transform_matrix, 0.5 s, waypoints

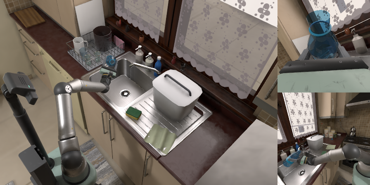R 662 435 173, 76 57 32, 65 -66 -37, 75. Camera -153 -672 1363, 47 47 -75, 73 -68 4
matrix: -0.001 0.653 0.757 0.662 -0.492 -0.660 0.568 0.435 0.871 -0.372 0.322 0.173; gripper: 0.075

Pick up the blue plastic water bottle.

matrix: -0.015 0.669 0.743 0.664 -0.521 -0.639 0.565 0.445 0.853 -0.379 0.358 0.173; gripper: 0.065
